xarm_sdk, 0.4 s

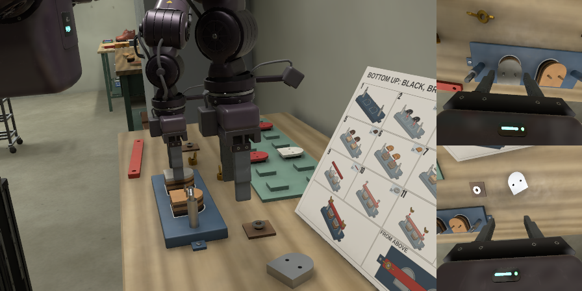R 375 -277 148, 0 0 -100, 7 -100 0, 64. L 301 20 69, 0 0 -100, 7 -100 0, 64. Base. Camera 275 -854 398, 13 94 -31, 99 -16 -7
right.set_servo_cartesian([374.7, -277.1, 148.0, -180.0, 0.1, 3.9])
right.set_gripper_position(493)
left.set_servo_cartesian([300.8, 19.5, 68.5, 179.9, -0.1, 3.8])
left.set_gripper_position(493)
base.move(0.0, 0.0, 0.0)

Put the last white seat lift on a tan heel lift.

right.set_servo_cartesian([374.7, -277.0, 148.1, -180.1, 0.0, 3.9])
left.set_servo_cartesian([339.0, 37.7, 91.3, 180.0, 0.0, 3.3])
left.set_gripper_position(516)
base.move(0.2, 0.1, 0.0)
